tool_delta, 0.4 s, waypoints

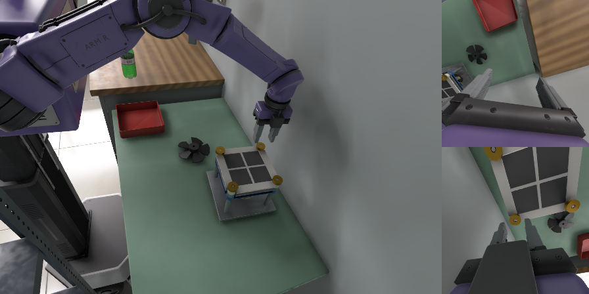R 199 506 551, 0 100 0, -98 0 -18, 40. L -43 349 875, 0 100 0, 17 0 99, 94. Base. Camera 696, 9 71 69, 99 -13 0

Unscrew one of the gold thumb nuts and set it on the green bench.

R499500539501500506500 L500500500 B500500500
